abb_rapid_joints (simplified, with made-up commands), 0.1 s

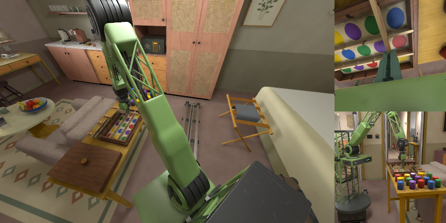R joints -1 40 117 0 23 -39, 762 17 65, 0 0 -100, 65 -76 0, 5. Torso joints 609. Base. Camera 6 147 754, 58 -42 -70, -59 -81 0
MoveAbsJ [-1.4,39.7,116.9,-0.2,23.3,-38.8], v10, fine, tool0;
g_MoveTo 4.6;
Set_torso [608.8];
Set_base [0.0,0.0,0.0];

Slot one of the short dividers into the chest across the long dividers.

MoveAbsJ [-1.4,41.0,117.0,-0.2,21.8,-38.8], v100, fine, tool0;
g_MoveTo 0.0;
